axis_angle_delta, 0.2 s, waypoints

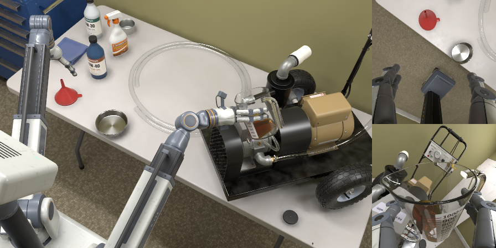R 699 -286 508, 77 -62 -14, -43 -67 60, 112, tips 0 -69 146, 12 61 147, -12 60 147. L 581 514 356, 0 0 -100, 54 -84 0, 126, tips 0 75 145, 12 -74 147, -12 -74 147. Camera -203 -505 1554, 55 29 -79, 50 -86 4

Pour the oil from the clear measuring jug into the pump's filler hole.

right position: 0.7 -4.7 -1.4; rotation: -0.96 0.25 -0.11 4.7; gripper: 9.7; thumb: 0.0 3.3 0.3; index: 0.0 -2.8 0.1; middle: 0.0 -2.9 0.1
left position: 0.0 0.0 0.0
